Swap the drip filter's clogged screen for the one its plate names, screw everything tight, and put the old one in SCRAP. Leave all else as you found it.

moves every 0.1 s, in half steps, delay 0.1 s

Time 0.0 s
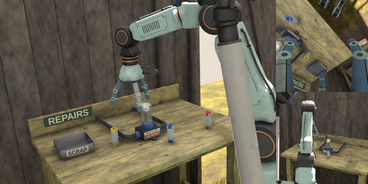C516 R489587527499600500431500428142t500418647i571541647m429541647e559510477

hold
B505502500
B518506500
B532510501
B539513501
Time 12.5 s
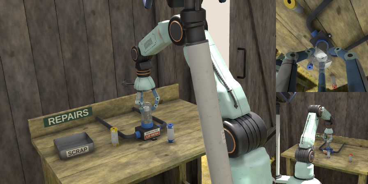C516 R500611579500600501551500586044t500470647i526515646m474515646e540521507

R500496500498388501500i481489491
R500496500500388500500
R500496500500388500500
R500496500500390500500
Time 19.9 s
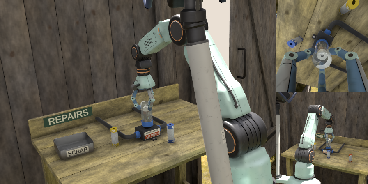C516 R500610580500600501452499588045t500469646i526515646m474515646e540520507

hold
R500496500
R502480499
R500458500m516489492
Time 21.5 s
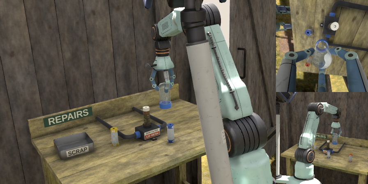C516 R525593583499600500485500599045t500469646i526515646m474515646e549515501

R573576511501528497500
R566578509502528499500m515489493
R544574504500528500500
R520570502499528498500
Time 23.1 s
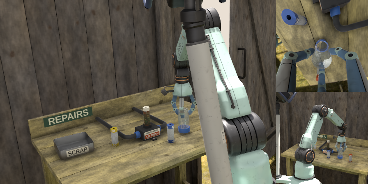C516 R543624586500600500525500597045t500469646i526515646m474514646e552519510

R500508500
R500500500
hold
hold
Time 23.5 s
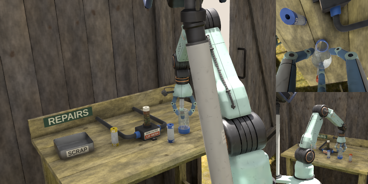C516 R544624586500600500525500597045t500469646i526515645m473514646e552519511

hold
Rt500514495m516489494
hold
Rt500513495i486492494m514490494
R500500500500502500500t500506498i494496498m507495498
Rt500499500i501500500m500501500
Rt500497500i502501500m498501500
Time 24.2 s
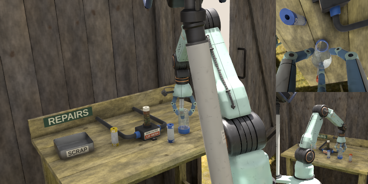C516 R543624586500600500525500597046t500468646i526515646m473514646e552519511

Rt500496500i503502500m496502500
R500486500500498500500t500495500i505503500m495503500
R500466500500500500500m496503500
R498444501500522500500
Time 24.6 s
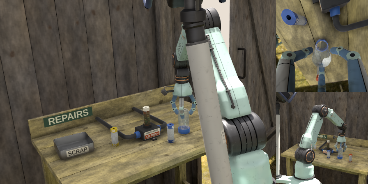C516 R543622586500600500525500597056t500463646i531517646m468517646e552519510

R494430500500550500500i502501500
R472432497500572500500i501501501
R442444492500584500500t500501501i499500501m502500501
R418456488499590498500t500504500i496498500m504498500
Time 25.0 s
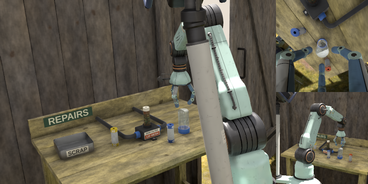C516 R539608585500600500562500579060t500462646i533519646m467519646e552516505

R402468487499590498500t500504500m504498500
R398480486500590500500t500505500i496497500m505497500
R396488485501590502500t500504500i496498500m504498500
R402496485502590499500t500504500i496498500m503498500
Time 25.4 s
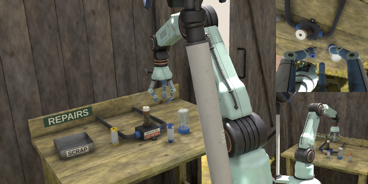C516 R518602582500600500597500522050t500467646i529516646m472516647e547516503

R413504487502590499500t500504499i495497499m505497499
R438520492501592502500t500501500i500499500m501499500
R465538495501590502500t500504499i495497498m506497498
R485542499500578500500t500500501i500500501m500500501
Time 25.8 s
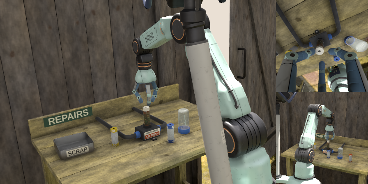C516 R502604580500600500590500456042t500471646i525514646m475514646e541519505

R496536499500564500500t500510501i491495501m509495501
R500524500501542502500t500510501
Rt500507497i491495496m510494496
R502500499500502500500t500514493i482490490m518489489
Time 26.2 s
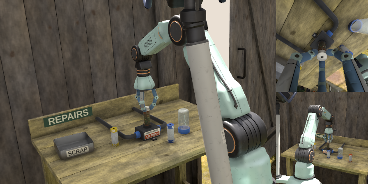C516 R500611580500600500565500424026t500479647i518510647m482510647e540521507

Rt500519490i477487485m524486484
Ri478488487m523487486
R500498500500468500500i478488487
R500498500500422500500
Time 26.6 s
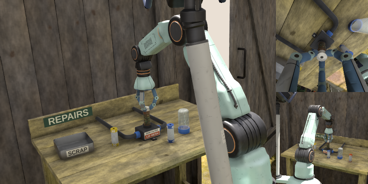C516 R500611579500600500567500426023t500480646i517510645m483509646e540521507

R502498499500396500500
R502498499500390500500
R500498500498388501500
R500498500498390501500
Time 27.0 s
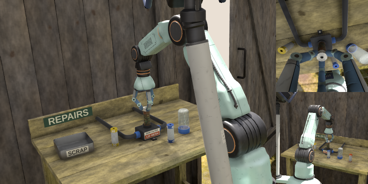C516 R500611580500600500600500494023t500480646i517510645m483509646e540521507

R500498500500390500500
R502498499501388502500
R502498499498390501500
R500498500498390501500
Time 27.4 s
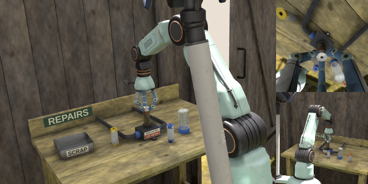C516 R500611580500600500572500570023t500480646i517510645m483509646e540521507

R500498500500390500500
R502498499500388500500
R502498499498388501500i479486487
R502498499498388501500
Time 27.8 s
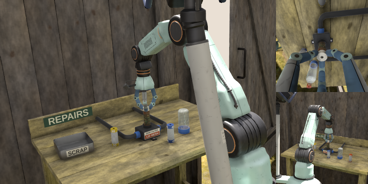C516 R500611580500600500497500600023t500481646i517510645m483509646e540521507

R501498497500388500500
R499498498500390500500
R500498500498388501500
R502498499498390501500
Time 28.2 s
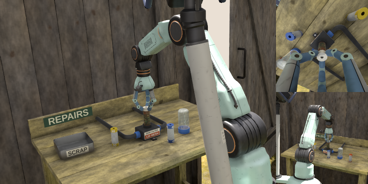C516 R500611580500600500424500565023t500481646i517509645m484509646e540521507

R501498497500390500500
R501498497500388500500
R502498499500390500500
R502498499500392500500
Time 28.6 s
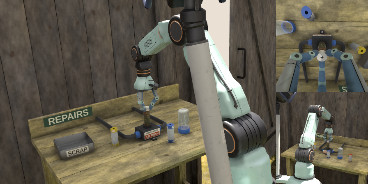C516 R500611580500600500401500487023t500481646i517510645m483509646e540521507

R502498499500388500500
R502498499498388501500
R502498499498388501500
R502498499500390500500t500516493i481488489m521488488
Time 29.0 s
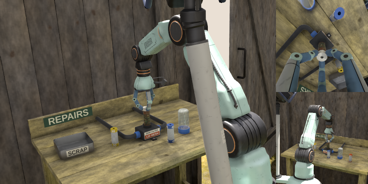C516 R500611580499600500443499418023t500481646i517510645m483509646e540521507

R502498499500390500500t500507497i491494496m510494495
R502498499500392500500t500499500i501500500m500501500
R502500499500424500500t500498500i502501500m498502500
R500500500500472500500t500496500i504502500m497502500
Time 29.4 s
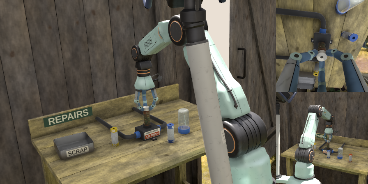C516 R500611579500600500519500402026t500479646i518510646m481510646e540521507

R500500500500530500500t500492500i508504500m493505500
R500500500502580499500t500492500m493505500
R500500500502604499500t500495500
R500500500500610500500
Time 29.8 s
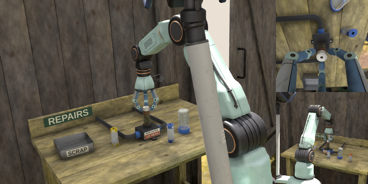C516 R500611579500600500486500401042t500470646i525514646m475514646e540521507

R500500500500612500500
R500500500500610500500
R500500500500610500500
R500500500500610500500
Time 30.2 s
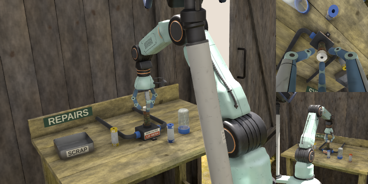C516 R500611579500600500417500444045t500470646i526514646m473515646e540520507

R500500500499610498500
R500500500499610498500
R500500500502610499500
R500500500502610499500
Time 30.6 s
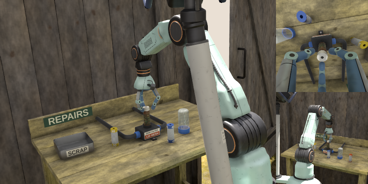C516 R500611579500600500403500523045t500470646i526514646m473516646e540521507

R500500500500610500500
R500500500500610500500
R500500500500610500500
R500500500502610499500
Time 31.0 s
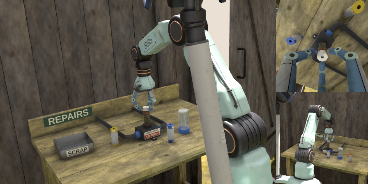C516 R500611579500600500451500587045t500470646i526514646m473516646e540521507

R500500500502610499500i500501500
R500500500500610500500
R500500500500610500500
R500500500500612500500
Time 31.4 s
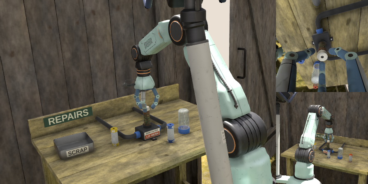C516 R500611579500600500531500595045t500470646i526515646m473516646e540521507

R500500500502610499500
R500500500502608499500
R500500500500610500500
R500500500500610500500
